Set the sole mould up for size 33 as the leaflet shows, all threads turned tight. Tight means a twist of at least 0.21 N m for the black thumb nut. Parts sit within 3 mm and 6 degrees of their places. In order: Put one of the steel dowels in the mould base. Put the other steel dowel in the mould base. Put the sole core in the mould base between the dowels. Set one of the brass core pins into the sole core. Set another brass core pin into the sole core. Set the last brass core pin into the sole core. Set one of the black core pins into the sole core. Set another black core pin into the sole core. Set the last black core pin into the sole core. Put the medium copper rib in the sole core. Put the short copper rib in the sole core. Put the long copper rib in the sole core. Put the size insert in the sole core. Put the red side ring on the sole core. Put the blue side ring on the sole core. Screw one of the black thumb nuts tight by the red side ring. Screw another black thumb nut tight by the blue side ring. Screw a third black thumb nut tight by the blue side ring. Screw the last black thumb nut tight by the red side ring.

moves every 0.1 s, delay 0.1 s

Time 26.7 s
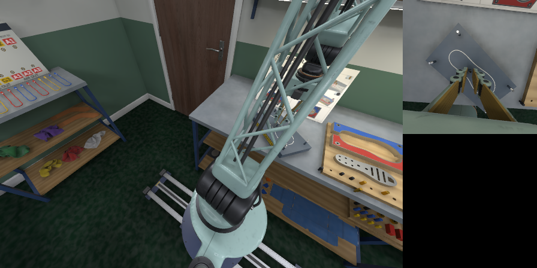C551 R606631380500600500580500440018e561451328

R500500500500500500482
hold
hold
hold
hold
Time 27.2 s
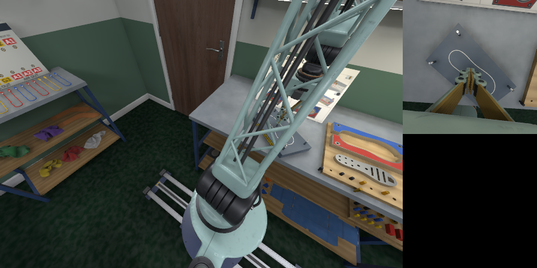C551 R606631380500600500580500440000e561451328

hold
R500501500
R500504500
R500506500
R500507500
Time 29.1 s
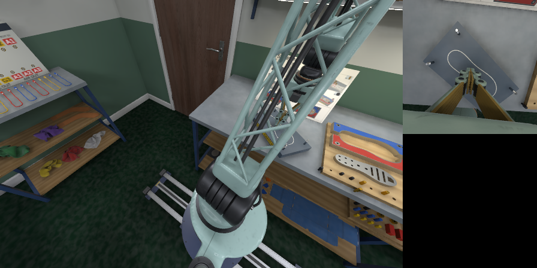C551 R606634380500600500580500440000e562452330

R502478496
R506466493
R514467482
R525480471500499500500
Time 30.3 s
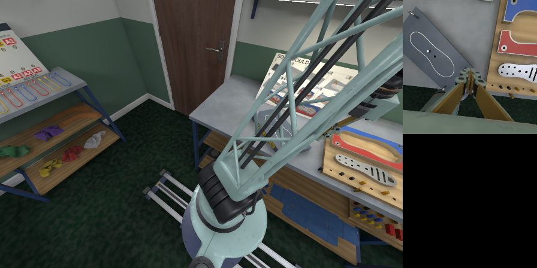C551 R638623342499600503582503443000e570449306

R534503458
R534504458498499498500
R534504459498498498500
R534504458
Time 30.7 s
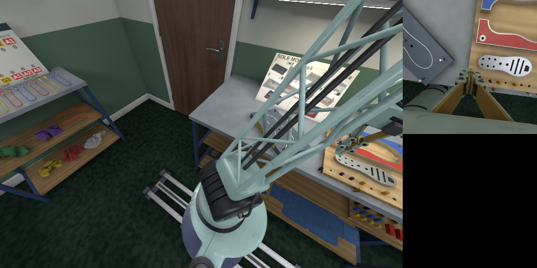C551 R653624324499600503583502445000e579451299

R534503458497499498500
R534504458497499498500
R534504458498498499500
R534504458498498499500
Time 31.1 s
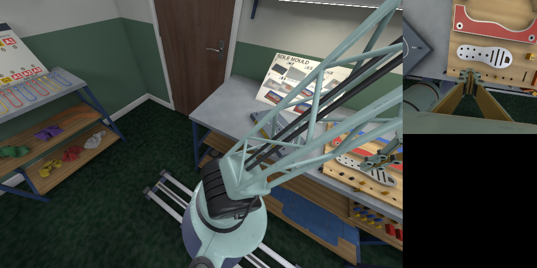C551 R668625306499600502585502447000e589455292

R534504458
R534504458498499498500
R535504458
R534503459498499499500
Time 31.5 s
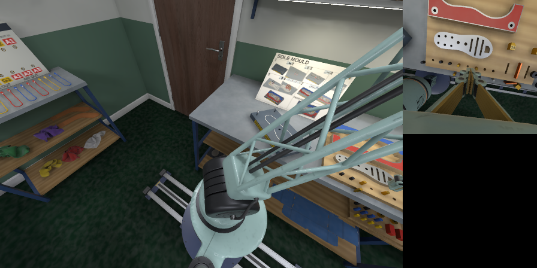C551 R683627288499600502586502448000e600460284

R533503460498498499500
R530504463
R522507473498499498500
R514509484
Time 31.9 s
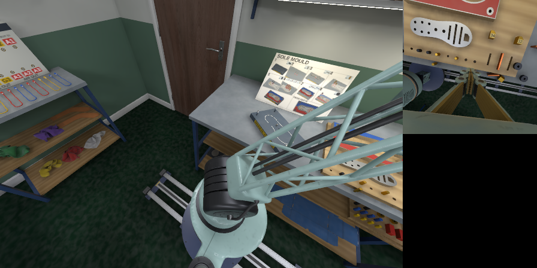C551 R695629273499600502587502450000e609465276

R506506493
R502502498
hold
hold
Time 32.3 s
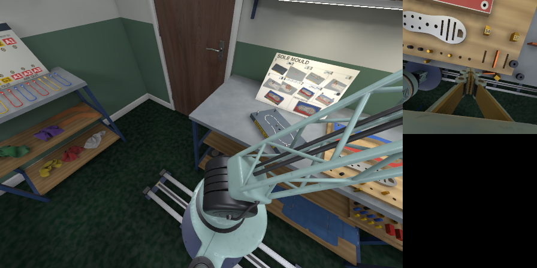C551 R697630271500600501587501450000e610466276

R500501500500500500523
hold
hold
hold
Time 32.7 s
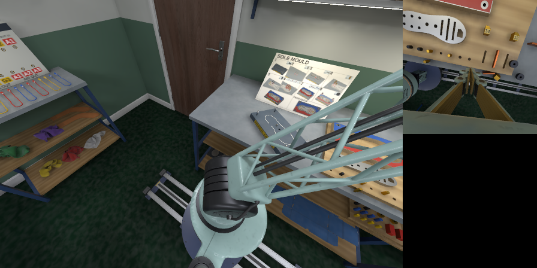C551 R697631271500600501587501450013e610466276

hold
hold
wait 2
R500507500
R500515500
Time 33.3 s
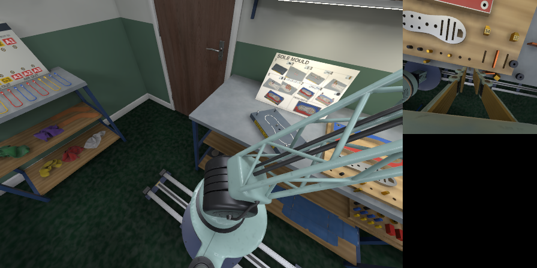C551 R697631271500600501587500450023e611467276

R501518500499500500500
R500515500
R500509501500500499500
hold
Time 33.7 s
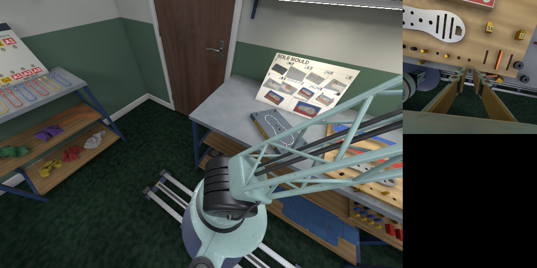C551 R697638271500600500587500450023e614469276

hold
hold
hold
R500502500
R500504500
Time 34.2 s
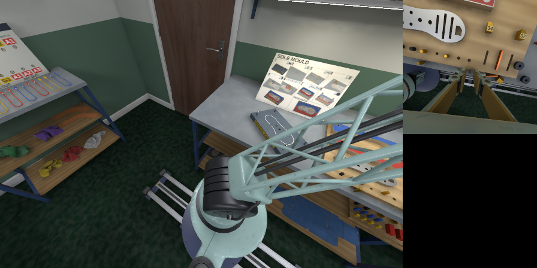C551 R697638271500600500587500450023e614469276

R500505500
R500504500
R500504500
R500504500
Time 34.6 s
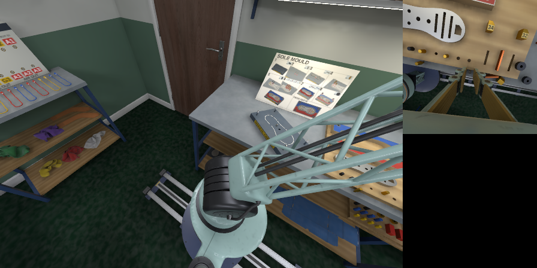C551 R697640271500600500587500450023e616470276

R500503500
hold
hold
R500500500500500500477
hold
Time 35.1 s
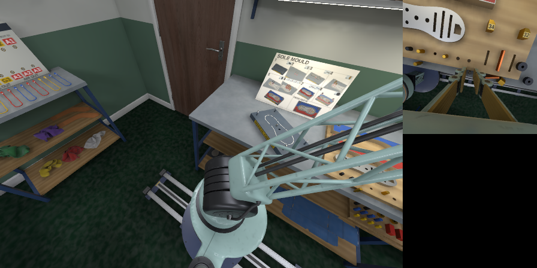C551 R697641271500600500587500450023e616471276

hold
hold
hold
hold
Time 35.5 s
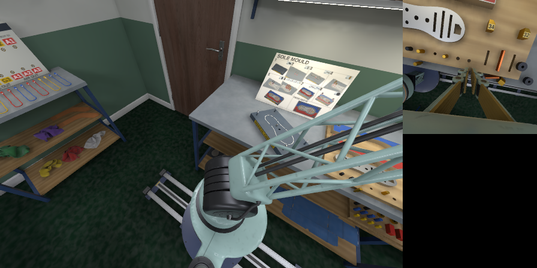C551 R697641271500600500587500450008e616471276

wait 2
R500490500
R498479502
R490471510500499500500
R483472521500497500500
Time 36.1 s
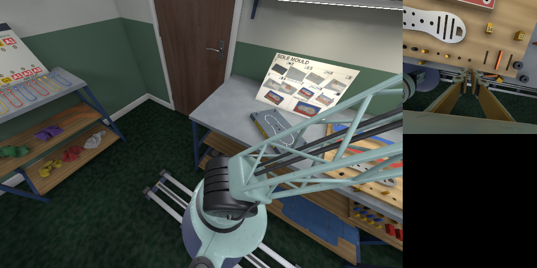C551 R695634273501600500587499451008e610466277

R474479531500495501500
R469489537500494501500
R466495539500494502500
R465495540501494502500
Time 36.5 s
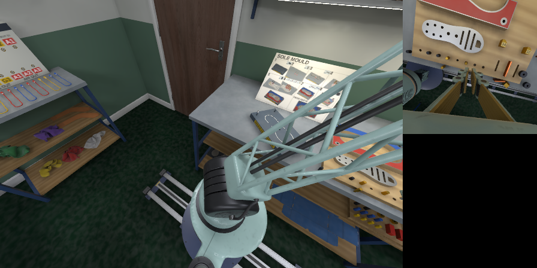C551 R682627288502600499591498458008e598459285

R466495540502494502500
R466495540502494502500
R466495540501494502500
R466495540501495501500
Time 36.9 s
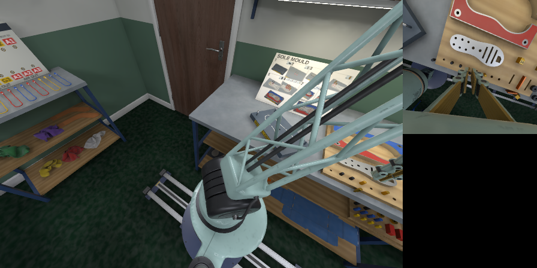C551 R667625305501600499594498466008e587454293

R466495540502495501500
R465495540502494502500
R465495540502494502500
R466495540502494502500
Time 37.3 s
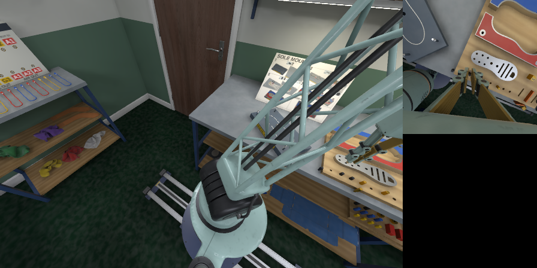C551 R652622323502600498597498474008e575450300

R466495540502494502500
R466496540502494502500
R465495540502494502500
R466495540502494502500
